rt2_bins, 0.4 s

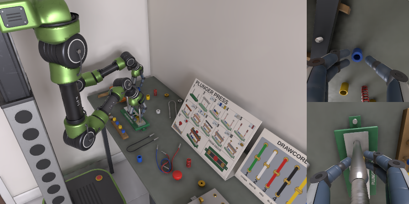R 406 -56 826, -2 0 -100, -100 0 2, 22, tips 0 -20 145, 12 19 147, -12 20 147. L 566 247 818, 0 0 -100, 96 29 -1, 30, tips 0 24 146, 12 -23 146, -12 -23 146. Base. Camera -43 -1072 1679, 39 72 -57, 87 -50 -4

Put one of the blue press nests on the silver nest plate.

0 128 128 128 128 128 128 187 128 125 128 128 130 128 128 130 128 128 128 125 128 128 128 193 128 128 128 128 129 129 128 129 129 128 128 128
